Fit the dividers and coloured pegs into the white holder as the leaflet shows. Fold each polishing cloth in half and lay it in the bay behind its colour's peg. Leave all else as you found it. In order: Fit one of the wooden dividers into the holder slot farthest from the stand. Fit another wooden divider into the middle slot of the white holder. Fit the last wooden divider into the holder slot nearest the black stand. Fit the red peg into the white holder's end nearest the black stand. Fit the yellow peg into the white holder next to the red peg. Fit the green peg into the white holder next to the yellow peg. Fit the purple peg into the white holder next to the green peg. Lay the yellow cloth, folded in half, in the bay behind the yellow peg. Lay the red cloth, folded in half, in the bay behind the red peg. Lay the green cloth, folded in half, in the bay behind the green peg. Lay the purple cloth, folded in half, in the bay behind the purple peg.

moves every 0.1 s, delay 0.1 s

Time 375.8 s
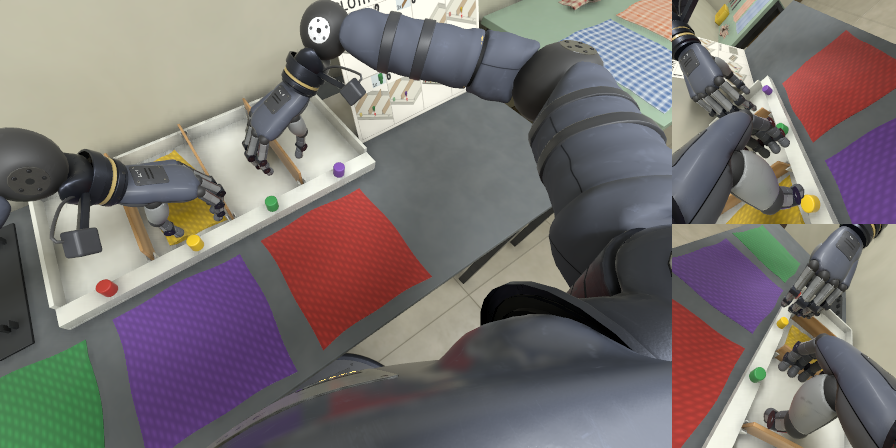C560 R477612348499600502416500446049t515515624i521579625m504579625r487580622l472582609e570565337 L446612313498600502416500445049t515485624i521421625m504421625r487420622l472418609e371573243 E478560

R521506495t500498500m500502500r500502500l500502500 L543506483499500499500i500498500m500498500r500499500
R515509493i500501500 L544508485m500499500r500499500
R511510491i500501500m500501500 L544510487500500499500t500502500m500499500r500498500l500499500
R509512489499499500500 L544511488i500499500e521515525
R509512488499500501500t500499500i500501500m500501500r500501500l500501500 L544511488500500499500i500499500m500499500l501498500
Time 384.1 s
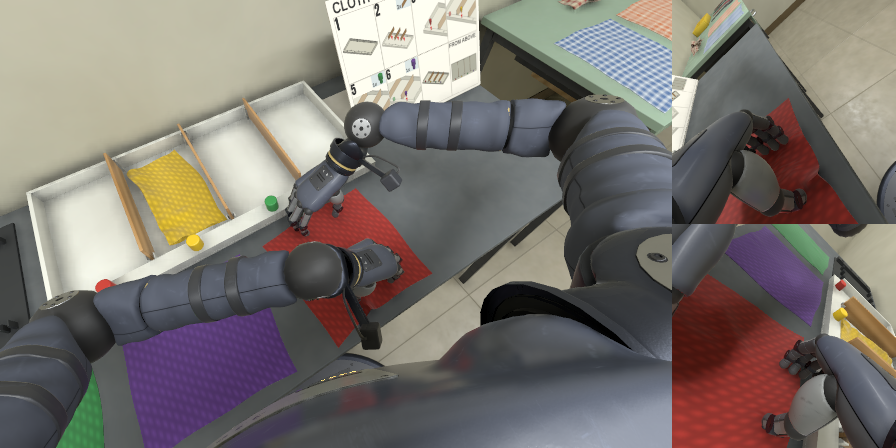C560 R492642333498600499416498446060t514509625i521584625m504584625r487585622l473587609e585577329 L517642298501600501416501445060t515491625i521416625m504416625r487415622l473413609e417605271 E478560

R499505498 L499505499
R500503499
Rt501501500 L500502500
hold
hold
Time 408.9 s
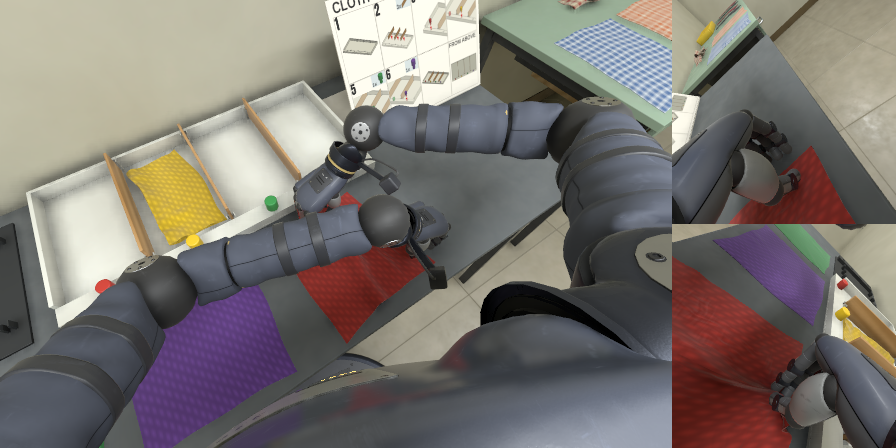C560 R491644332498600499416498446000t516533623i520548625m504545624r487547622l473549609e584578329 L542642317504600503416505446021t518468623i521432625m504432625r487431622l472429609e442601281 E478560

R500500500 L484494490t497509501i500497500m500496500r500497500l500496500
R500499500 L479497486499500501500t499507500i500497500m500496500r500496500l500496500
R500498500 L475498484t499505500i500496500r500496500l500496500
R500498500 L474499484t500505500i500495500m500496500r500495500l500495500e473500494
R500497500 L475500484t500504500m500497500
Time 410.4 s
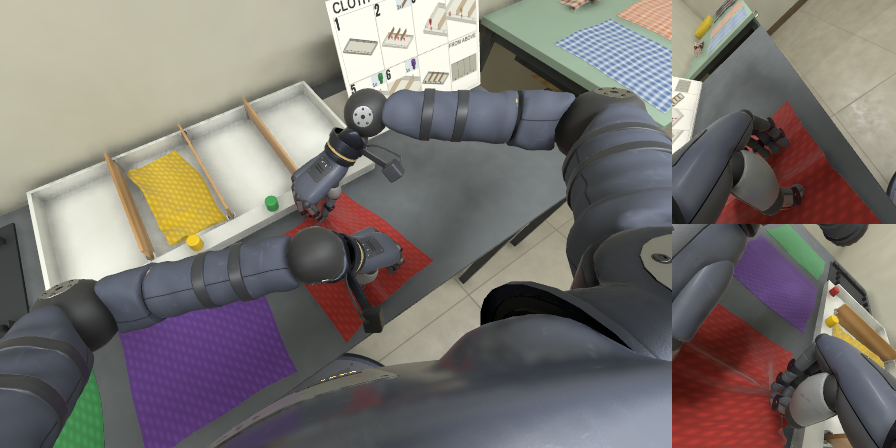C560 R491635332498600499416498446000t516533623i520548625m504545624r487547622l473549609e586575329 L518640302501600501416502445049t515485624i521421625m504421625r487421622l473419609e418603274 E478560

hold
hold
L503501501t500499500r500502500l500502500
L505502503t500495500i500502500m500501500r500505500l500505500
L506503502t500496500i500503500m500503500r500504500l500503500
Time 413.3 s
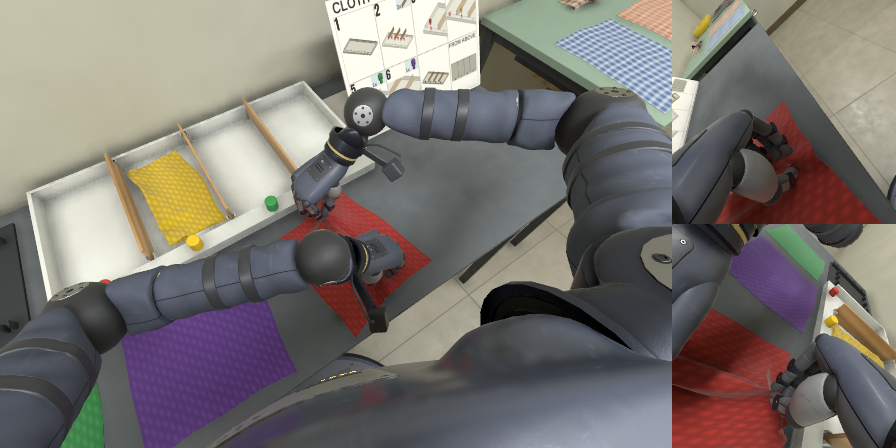C560 R491635332498600499416498446000t516533623i520548625m504545624r487547622l473549609e586575329 L520644303501600501416502446016t516465622i521435625m504431625r487436622l472433609e420604273 E478560

Lt500497499i500504499m500502499
Lt500492498i500506498m500503499l500502500
Li500506498m500503499r500501500
Ll500501500
Lt500496499i500503500m500502500r500501500l500501500
Lm500502500r500502500l500502500
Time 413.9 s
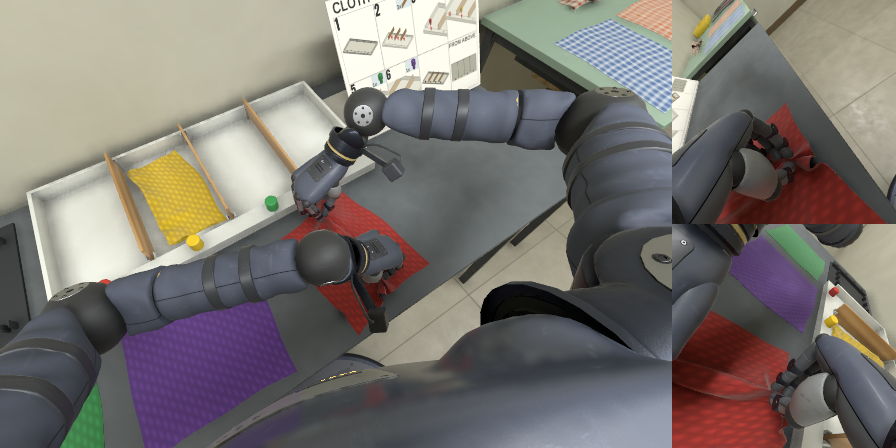C560 R491635332499600499416498446000t516533623i520548625m504545624r487547622l473549609e586575329 L520644303501600501416502445005t516458621i521441623m504435624r487438622l472436609e420604273 E478560

Li500503500m500502500
Lt501496499m500503500r500502500l500502500
Li500503499
Lr500502500
Lt501495498i499504499m500502499l500501500
Rt500511497i500494497 Lt501494498
R500499500500499500500t501514496i500492497m500497499e499496502 L500500500i500505499m500502499
L500498500i500505499m500502500r500501500l500501500
R500499500500499499500 L500496500500499500500t501493498m500503500
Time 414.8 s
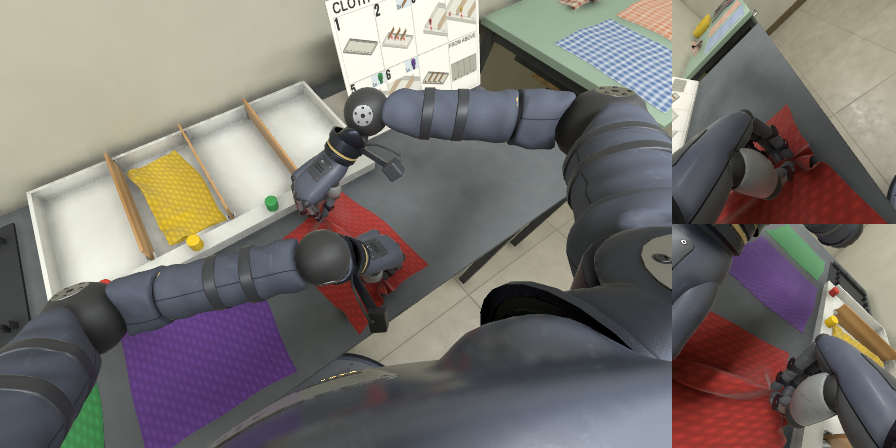C560 R491635332498600499416498445000t516534623i521548625m504545625r487547622l473549609e586574329 L520644303501600501416502446002t516457621i521442624m504438624r487441622l472439609e420604273 E478560

R500499500500498499500t500514495i498491496 L500494499499498500500r500501500
R500498500501497500500m501497498 L500492499499498501500i500506498r500501500l501501500
R500497500501497500500 L500490499t501492497m500503499r500502500l501502500
R500494501 L500488499500499501500
R500491501500498500500 L499485499500498501500i499507498
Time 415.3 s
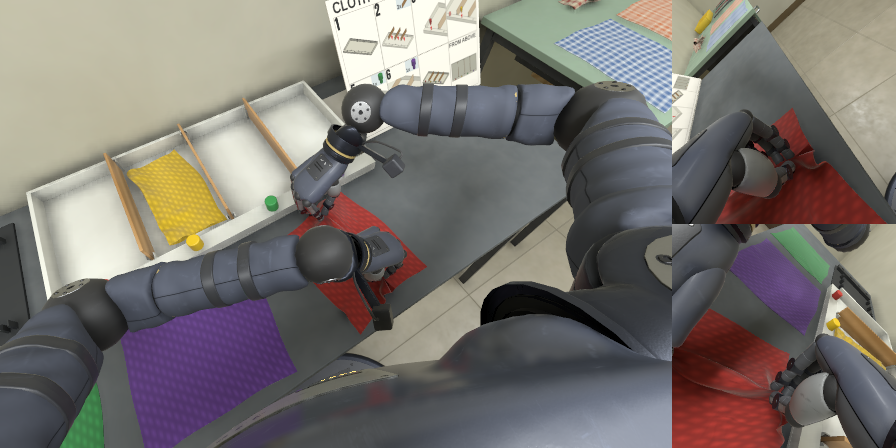C560 R491634333499600500419499442000t516534623i521548625m504545625r487547622l473549609e585573330 L520640303501600500418501443001t516457621i521442624m504439625r487443622l473441609e421603274 E478560

R500486501501498500500 L499482500500498500500
R500483501 L500478500500498500500
R501482501501499500500 L500477499t501491497l500501500
R501481501501499501500 L500476499500499500500e502488510
R501480501501498501500 L499477500500498500500m501503499r500501500
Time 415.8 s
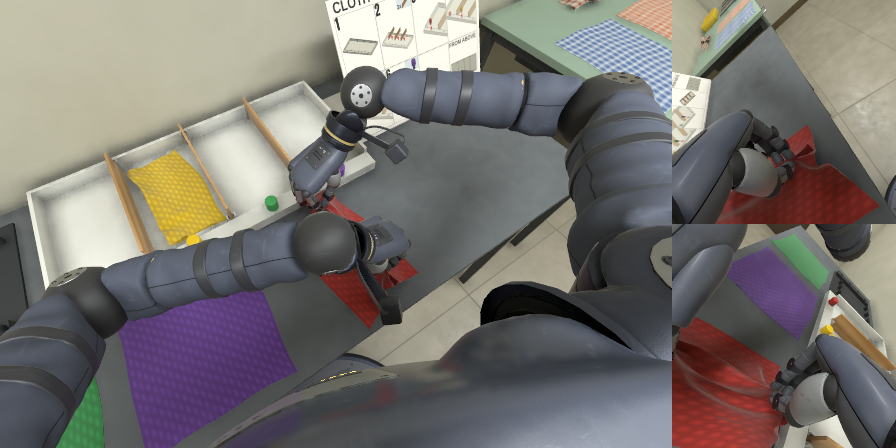C560 R492627333499600501420500440000t516535623i521548625m504546625r487547622l473549609e585570331 L520630303500600500419500441001t516457622i521442625m504440624r487444622l473442609e422600278 E478560

R501481501 L499476500500498500500i500508498
R500481501501499501500 L499476499499498500500
R500481502501499501500 L499476499i500508497
R500481504501499501500 L499477502500499501500t501490496m500504499r500501500l500501500
R500480507502501501500 L497478505501500501500i499508497
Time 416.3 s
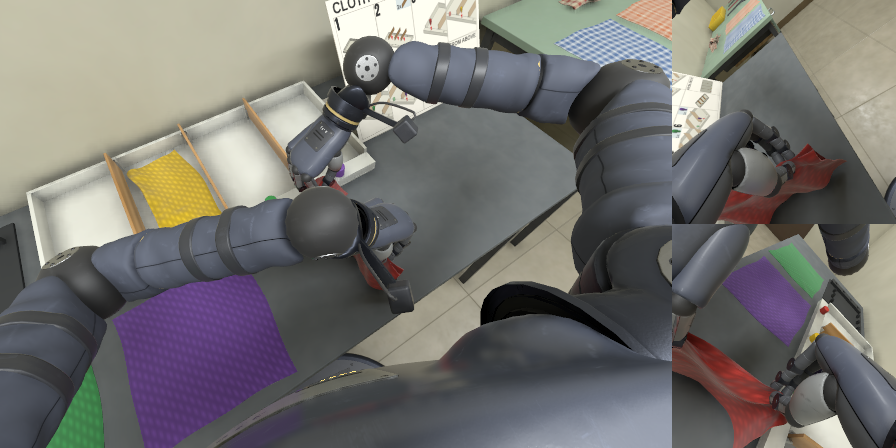C560 R492616334497600503422500438000t516535623i521548625m504546625r487547622l473549609e586567331 L519617302500600500421500438001t516457622i521442625m504440624r487445622l473443609e423594282 E478560

R499480513502503501500 L495479509501503501500
R498480517502504502500e500489502 L493479513502504501500
R497481520502505502500 L491479515502505501500
R497481522503506502500 L490480516502506501500
R497481521503506502500 L491481516502506501500
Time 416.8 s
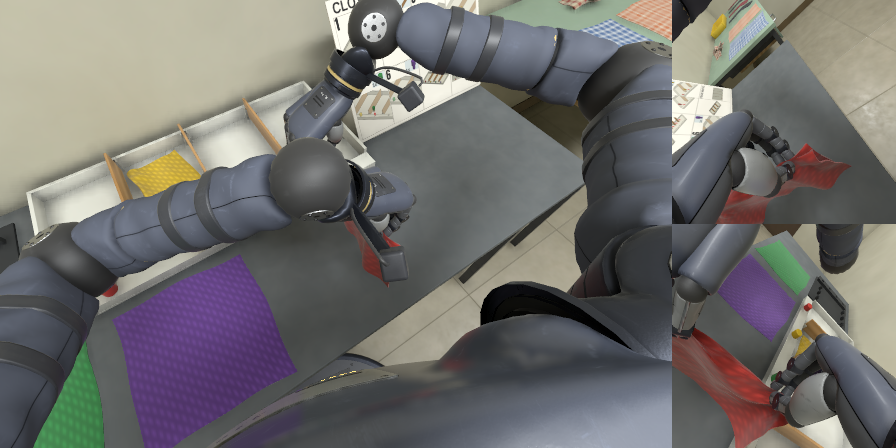C560 R491605342495600507418500442000t516535623i521548625m504546625r487547622l473549609e586562332 L516605308498600502418500442000t516457622i520442625m504441625r487445622l473444609e422587286 E478560

R498482520503505501500 L491483516502505501500
R498487515502504501500 L493487512502504501500
R498491510502503501500 L495491508501503501500
R499495505
R500498502
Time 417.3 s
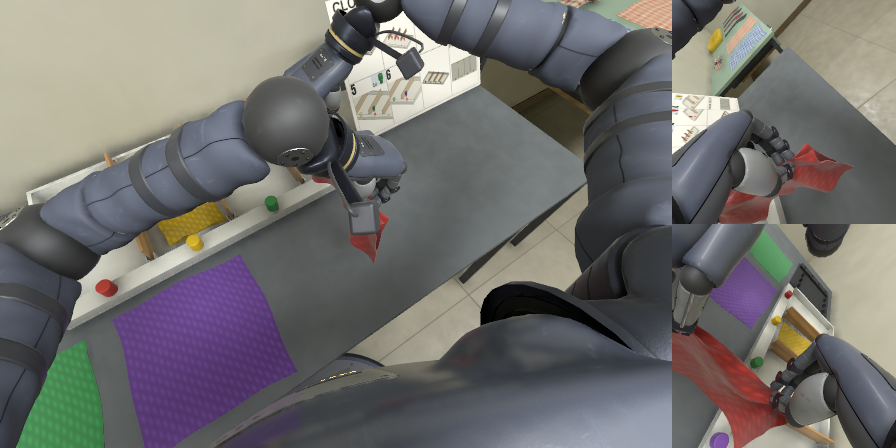C560 R490597351493599512414500450000t516535623i521548625m504546625r487547622l473549609e586559333 L512597315497600506414500450000t516457622i520442625m504441625r487445622l473444609e420580288 E478560

L500500500
hold
hold
hold
hold
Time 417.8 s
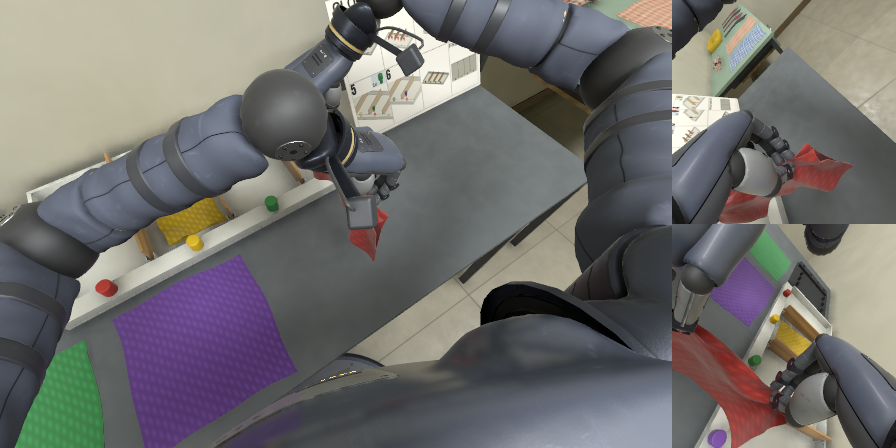C560 R490597351493599512414500450000t516535623i521548625m504546625r487547622l473549609e585559333 L512597316497600506413500450000t516457622i520442625m504441625r487445622l473444609e420580289 E478560

hold
hold
hold
hold
hold
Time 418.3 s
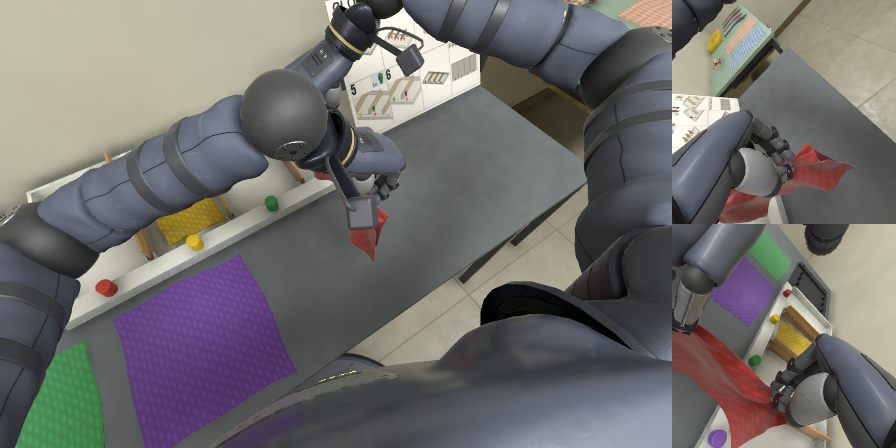C560 R490597351493599512414500450000t516535623i521548625m504546625r487547622l473549609e585559333 L512597316497600506413500450000t516457622i520442625m504441625r487445622l473444609e420580289 E478560

B500500501
B500500508
B500500521
R498500500 B500500535
B500500546
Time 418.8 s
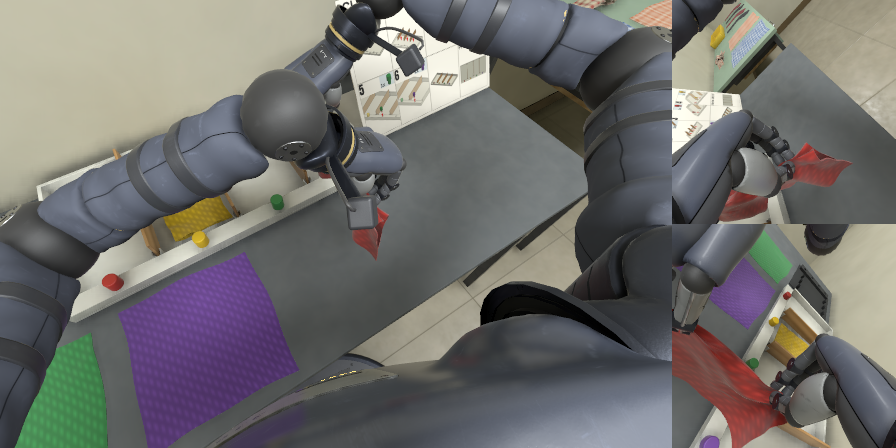C560 R490597351493599512414500450000t516535623i521548625m504546625r487547622l473549609e586559332 L512597316496600506413500450000t516457622i520442625m504441625r487445622l473444609e420580290 E478560

L498500499 B500500555
R499500499 L498500499 B500500564
B500500570
B500500574
R499500500 B500500576
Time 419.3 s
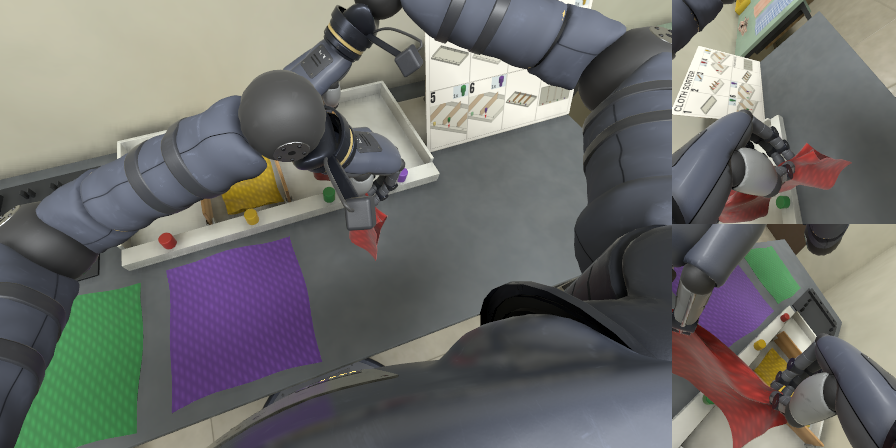C560 R490597351493599512414500450000t516535623i521548625m504546625r487547622l473549609e588559331 L511597316496600506413500450000t516457622i520442625m504441625r487445622l473444609e421580291 E478560

B500500576
B500500573
B500500568
B500500561
B500500552
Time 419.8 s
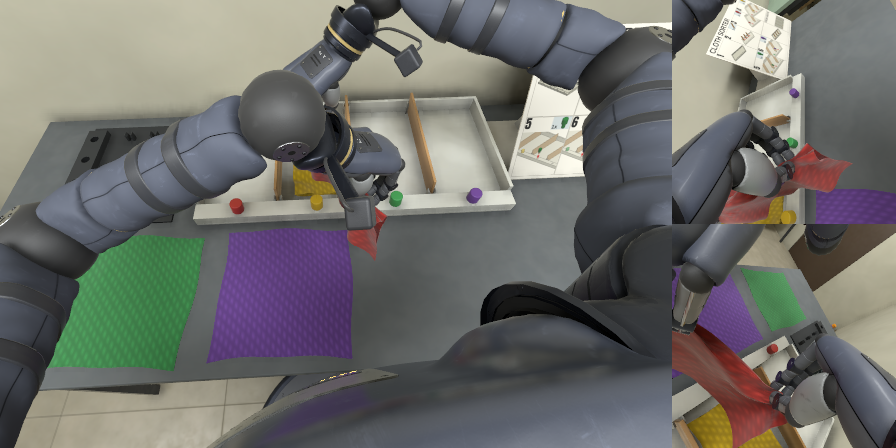C560 R490597351493599512414500450000t516535623i521548625m504546625r487547622l473549609e588559331 L511597316497600506413500450000t515457622i520442625m504441625r487445622l473444609e421580290 E478560

B500500541
B500500530
R502499500 L502499500 B500500517
hold
hold
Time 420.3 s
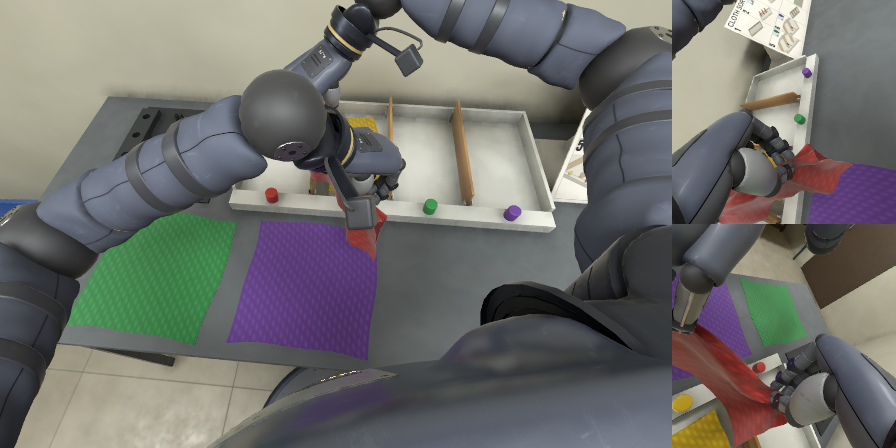C560 R490597351493599512414500450000t516535623i521548625m504546625r487547622l473549609e586559333 L512597316497600506413500450000t515457622i520442625m504441625r487445622l473444609e420580289 E478560

R501500500
hold
hold
hold
hold
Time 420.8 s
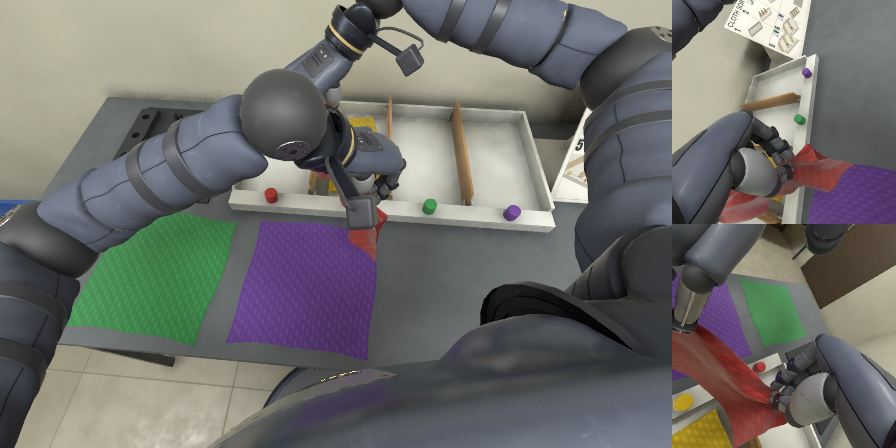C560 R490597351493599512414500450000t516535623i521548625m504546625r487547622l473549609e585559333 L512597316497600506413500450000t515457622i520442625m504441625r487445622l473444609e420580289 E478560

E508488
E524465
E540440
E546430
E537444
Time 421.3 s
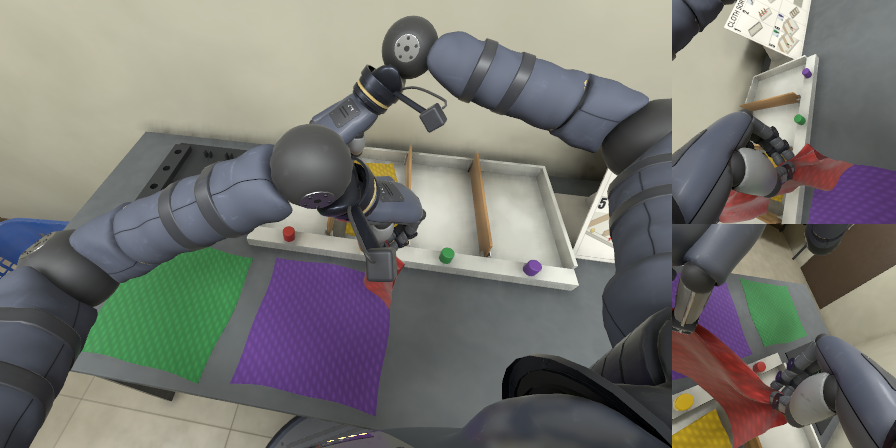C553 R499599350494599513410500457000t516535623i521548625m504546625r487547622l473549609e593561324 L518599313497600506410500457000t515457622i520442625m504441625r487445622l473444609e424582293 E483553

hold
hold
hold
hold
hold
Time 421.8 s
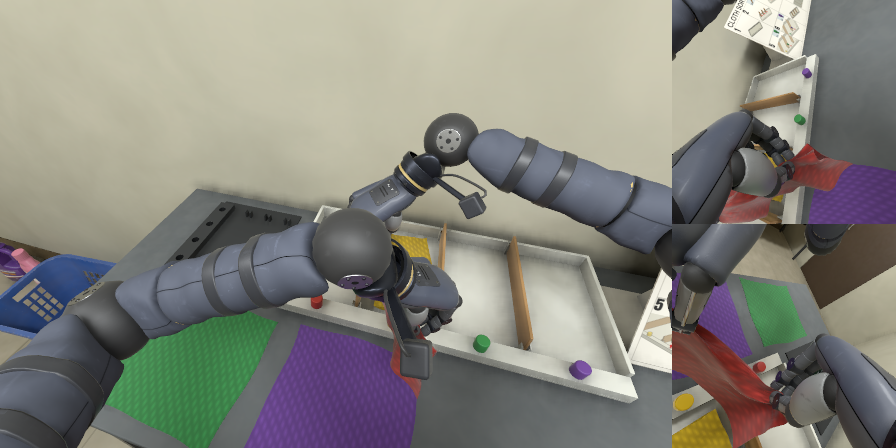C542 R515603347496599514405500469000t516535623i521548625m504546625r487547622l473549609e604565309 L529603308498600506405500469000t515457622i520442625m504441625r487445622l473444609e433586300 E490542

hold
hold
hold
hold
hold
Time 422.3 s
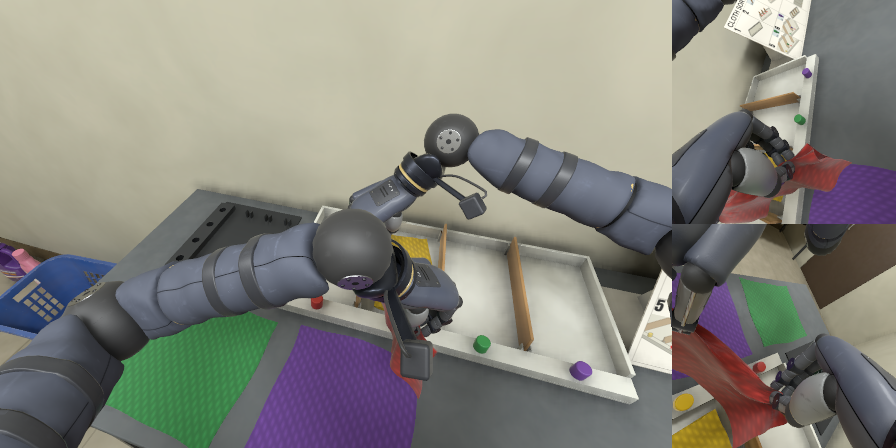C542 R515603347496599514405500469000t516535623i521548625m504546625r487547622l473549609e604565309 L529603308498600506405500469000t515457622i520442625m504441625r487445622l473444609e433586300 E490542

hold
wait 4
R502500503500501500500 L500500503500501500500
R504500508501503500500 L499500507500503500500
R507500514501506500500 L499500513501506500500
R509500520501508500500 L499500518501508500500
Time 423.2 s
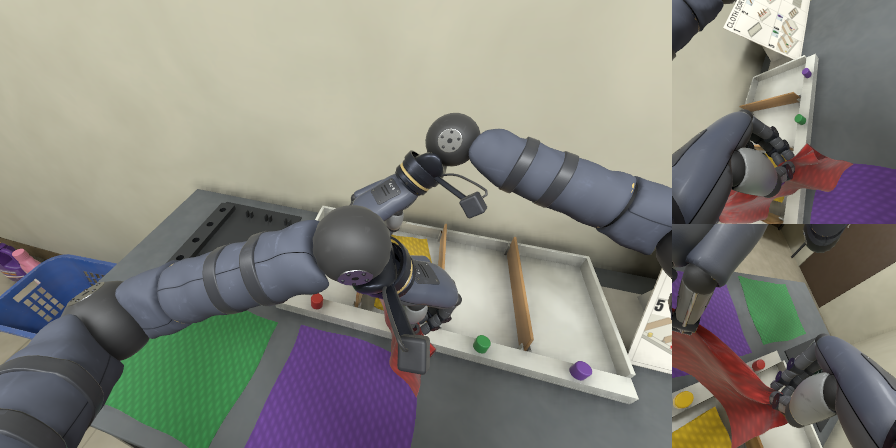C542 R516603349496599514404500471000t516535623i521548625m504546625r487547622l473549609e605565309 L528603309498600506404500471000t515457622i520442625m504441625r487445622l473444609e433586300 E490542

R513501526502510500500 L498500524501510500500
R515501529502511500500 L498500527502511500500
R515501530502512500500 L498500528502512500500
R515501531502512500500 L498501528502512500500
R514501531502512500500 L497501529502512499500
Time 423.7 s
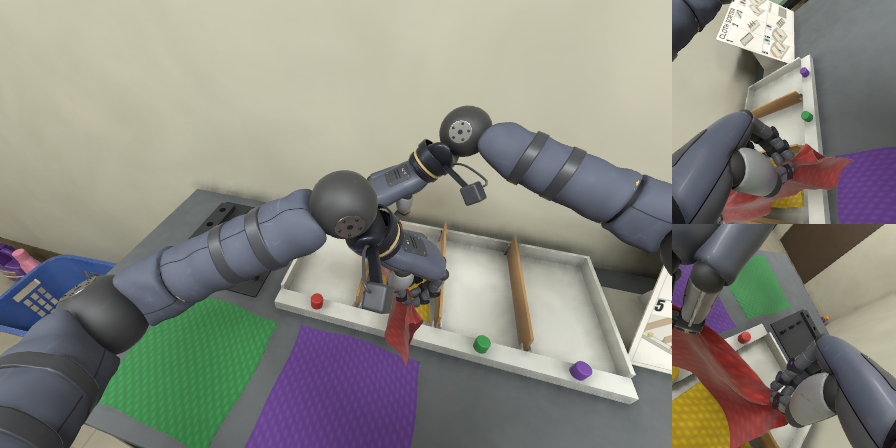C542 R523603363499598517401501489000t516535623i521548625m504546625r487547622l473549609e605565308 L528603322499600509401500490000t515457622i520442625m504441625r487445622l473444609e432584301 E490542

R513501530503512500500e499497501 L497501529502511499500
R512502529503511500500e497496503 L497502529502511500500
R511504529502510500500 L496504528502510500500
R509505528502509500500 L496506528502509500500e508493503
R508507527502509500500 L496507528502509500500e507485505
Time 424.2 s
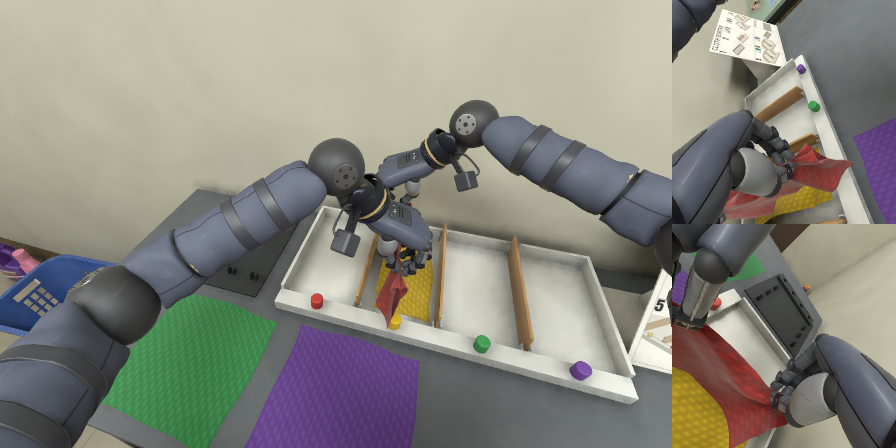C542 R530604379503598521401500511000t516535623i521548625m504546625r487547622l473549609e603564310 L526604338502599512401501511000t516457622i520442625m504441625r487445622l473444609e436581303 E490542

R507508527502509500500 L495508528502509500500e506480506
R506508526502508500500 L495508527502508500500e507478506
R503509523502506499500 L493509524501506500500e508484504
R499512519502505499500 L492511521501505499500e506490502
R494514514501504500500 L489514515e501494502
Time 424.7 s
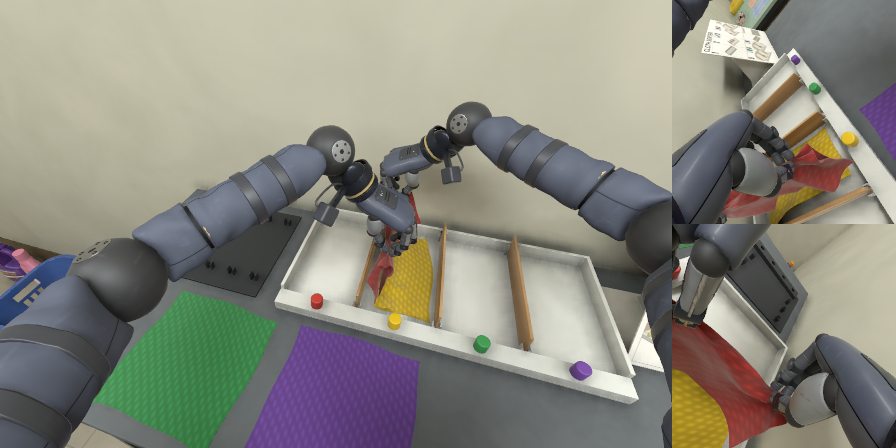C542 R533609394506597523403500526000t516535623i521548625m504546625r487547622l473549609e598565314 L523609353504599514403500526000t516457622i520442625m504441625r487445622l473444609e440572305 E490542

R491516510 L487516511501502500500e497496501
R488517506 L486517507e494498501
R487517505 L486517505e492500500
R486516505 L486516504e492504499
R485516504 L486515504e493507498
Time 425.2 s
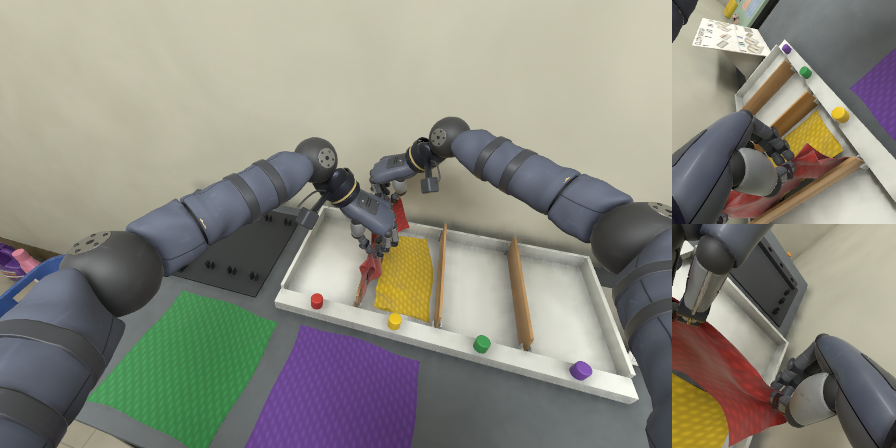C542 R529617399507597523404500529000t516535623i521548625m504546625r487547622l473549609e591569317 L517617359505599515404500529000t516457622i520442625m504441625r487445622l473444609e438570305 E490542

R486515503 L486515503e494508499
R486513504 L487514503
R487513504 L487514504
R487513504 L486513504
R487512504 L487512504
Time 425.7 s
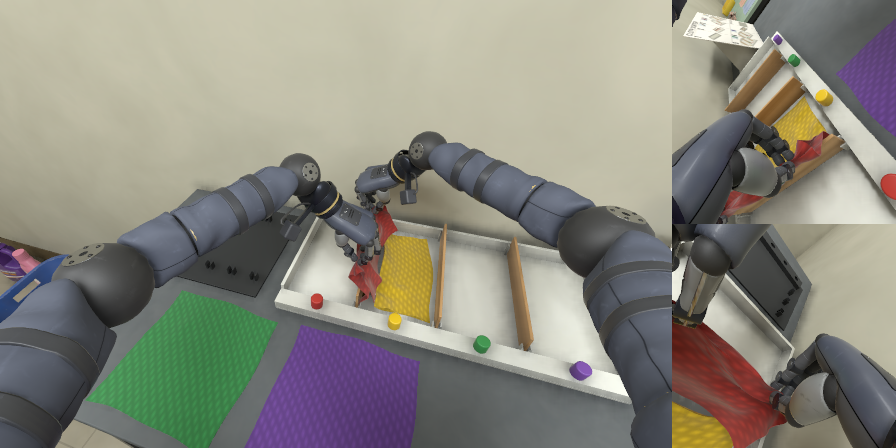C542 R521626401507597523404500529000t516535623i521548625m504546625r487547622l473549609e583573319 L510626361505599515404500529000t516457622i520442625m504441625r487445622l473444609e435574304 E490542

R487511504 L487511503
R488511503 L488511503
R488511503 L488511503
R489511503 L488511503
R488510503 L488510503
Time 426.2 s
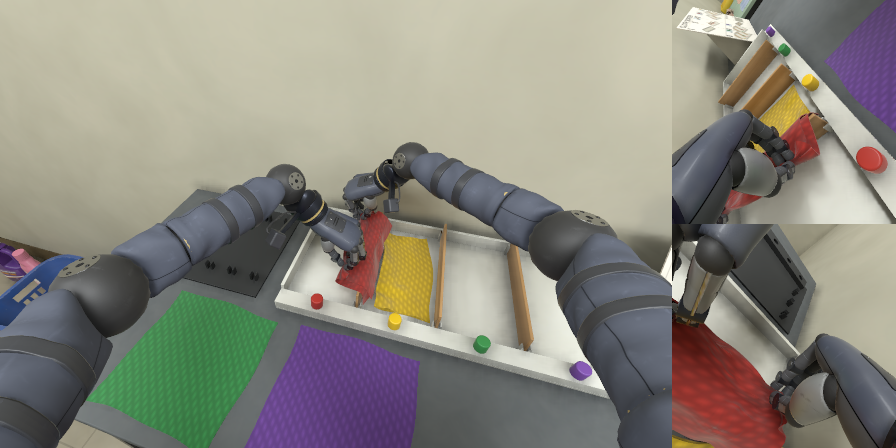C542 R514632403507597523404500529000t516535623i521548625m504546625r487547622l473549609e575576321 L503632363505599515404500529000t516457622i520442625m504441625r487445622l473444609e433578303 E490542

R488509504 L488510504
R489509504 L489509503
R489509503 L489509503
R489509503 L489509503
R489509503 L489508503
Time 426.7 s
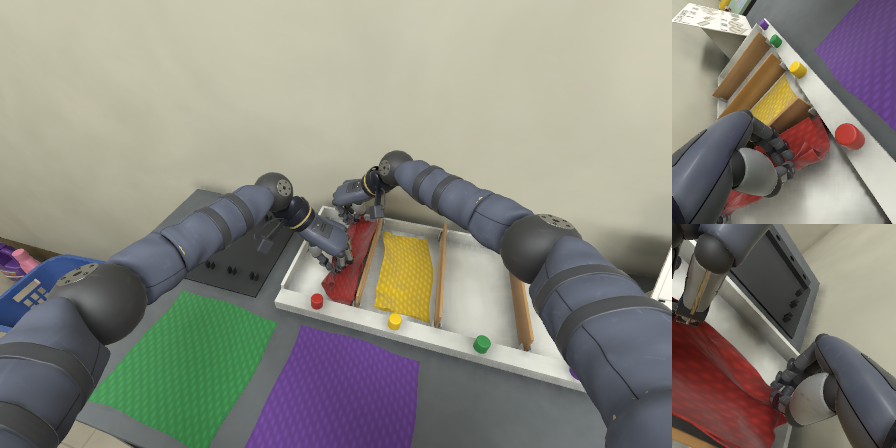C542 R508637405507597523404500529000t516535623i521548625m504546625r487547622l473549609e567578322 L497637365505599515404500529000t516457622i520442625m504441625r487445622l473444609e431580302 E490542

R489509503 L489508503
R489508503 L489508503
R490508503 L489508503
R491507503 L491508502
R492506503 L493507502
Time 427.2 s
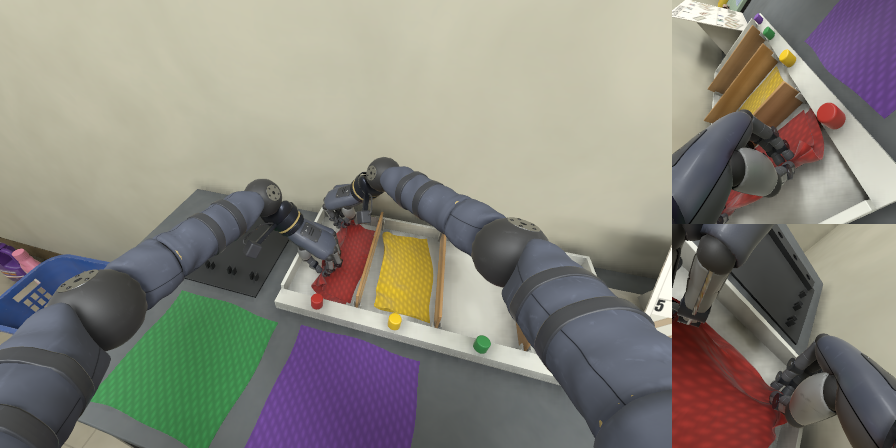C542 R502642407507597523404500529000t516535623i521548625m504546625r487547622l473549609e558580323 L491642367505599515404500529000t516457622i520442625m504441625r487445622l473444609e431582301 E490542

R494504502 L495504502
R497502501 L496502501
R499501500
hold
hold
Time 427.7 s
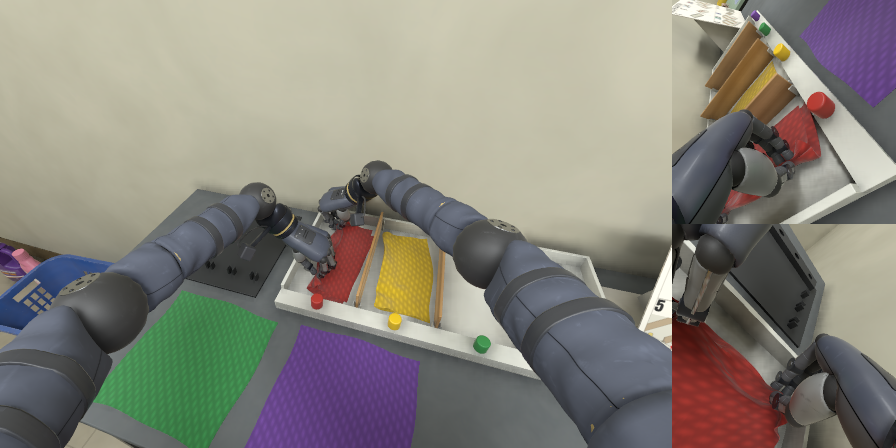C542 R499644408507597523404500529000t516535623i521548625m504546625r487547622l473549609e552581323 L488644368505599515404500529000t516457622i520442625m504441625r487445622l473444609e431583301 E490542

hold
Rt500512496i499492497m500498498r500501500l500501500 L499500500t501491497m500503499
R499500501t499508498i499499499m500504499r500505500l499505500 L498500501t500499500i500503499m500500499r500497500l500496500
R498499501t499497501i500514502m500513501r500513500l499513501 L497499501t500510502i501495500m500496500r500491500l499491500
R497498500t499501501i499509500m500511501r500510500l500510500 L496498501t499512502m500497500r500492500l500493500
R497498500t499492501i500519500m500515500r500513500l500511500 L495498501t500519502i500488501m500490501r500488500l499489500
R496497501t500500501i500508500m500505500r500503500l501503500 L495497501t500508501i500496501m500497501r500497500l500496500
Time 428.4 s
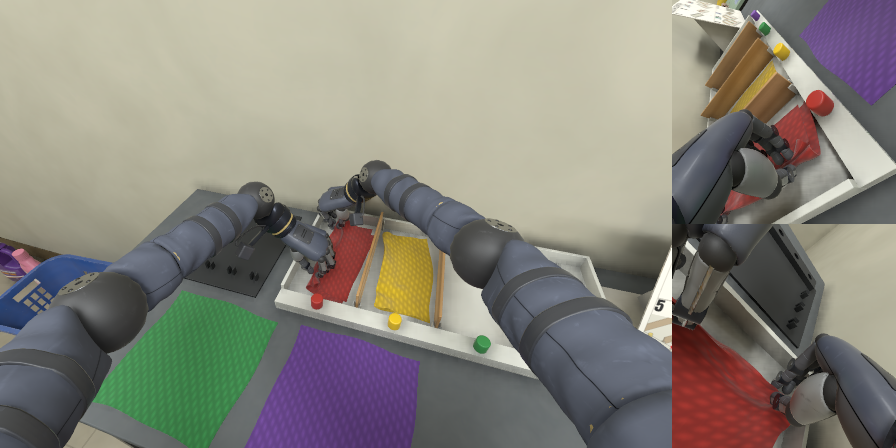C542 R499644408507597523404500529006t515534624i521555627m504555625r487557622l472559610e551581323 L487644368505599515404500529010t515464624i521439625m504438625r487438622l472437609e431583301 E490542

R496494501t500492500i500511499m500510500r500510500l500509500 L495495501t500508500i500493500m500493500r500494500l500492500
R495491501t500493500i500506500m500508501r500508500l500509500 L494493502m500497500
R494487502 L493488502e494490502
R493482502i500503500 L492483502i500499500
R494476500 L493476501
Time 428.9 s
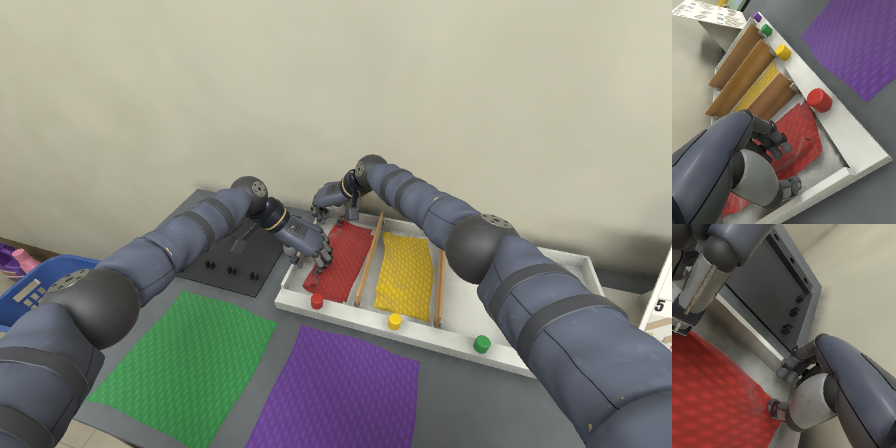C542 R496640409507597523404500529028t515525624i521569626m504569626r487569622l472571609e549578323 L484641369505599515404500529030t515476624i521430625m504431625r487430622l472428609e428581301 E490542

R496472498 L496472499
R500469496e520484504 L500468497
R503469493 L502468494
R504473491 L504471494
R504478492 L503478494
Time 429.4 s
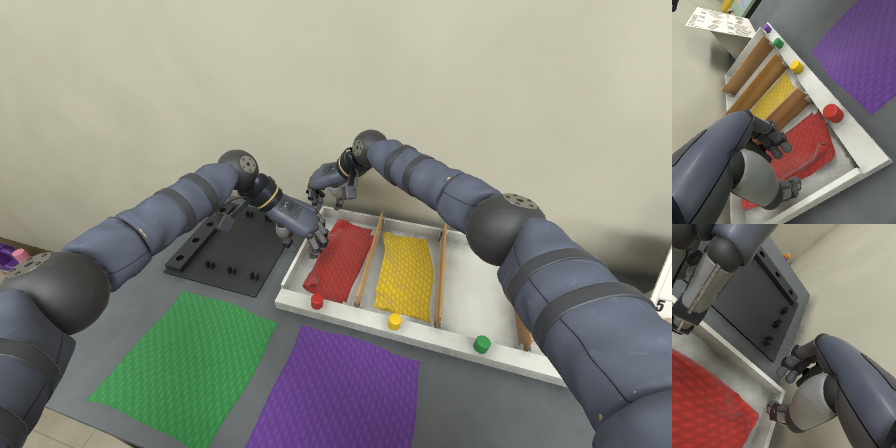C542 R495625408507597523404500529030t515524624i521570625m504570626r487570622l472572609e557571325 L482626368505599515404500529031t515476624i521430625m504430625r487430622l472427609e422574302 E490542

R502488495 L502488497
R501497498 L500496499
hold
hold
Ri500501500
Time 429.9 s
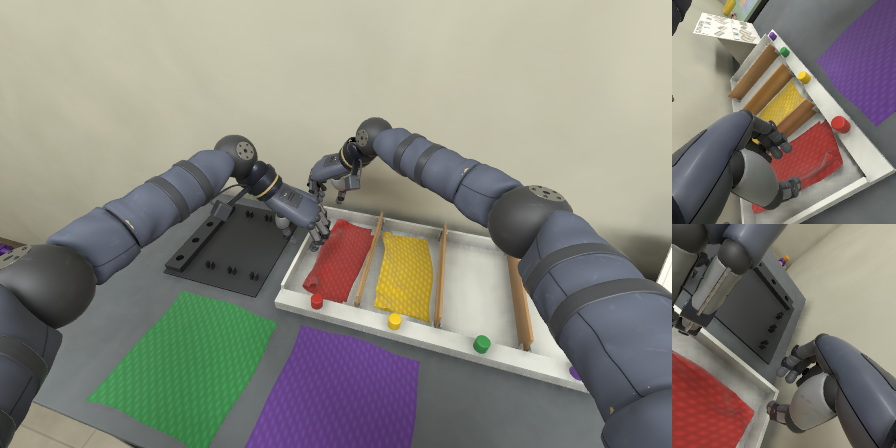C542 R496620405507597523404500529030t515524624i521570625m504570626r487570622l472572609e562569325 L483619367505599515404500529031t515476624i521430625m504430625r487430622l472427609e420572302 E490542

Rt515506500i501510501m500505501r500502500
Rt539524493i502535497m500520504r500512502l499505500
Rt551544477i505560482m500550499r498535500l494519497
Rt538559462i505559474m500566485r496561486l491533490
Rt504561455i504539476m500556479r496559477l491538483
